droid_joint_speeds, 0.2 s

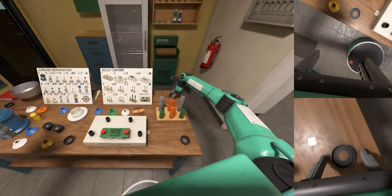R joints 66 43 -66 51 -91 73 122, 757 -440 19, 17 29 -94, 86 -51 0, 82. L joints 150 83 -128 124 108 -104 41, 400 427 316, 0 0 -100, 0 -100 0, 110. Torso joints 549. Base. Head -15 42. Camera 135 -21 617, 72 -19 -67, -26 -97 0

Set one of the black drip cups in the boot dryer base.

[-0.01, -0.01, 0.00, -0.01, 0.00, -0.01, -0.01, 0.25, 0.00, 0.00, 0.00, 0.00, 0.00, 0.00, 0.00, 0.00, 0.000, 0.000, 0.000, 0.00, 0.00, 0.00]
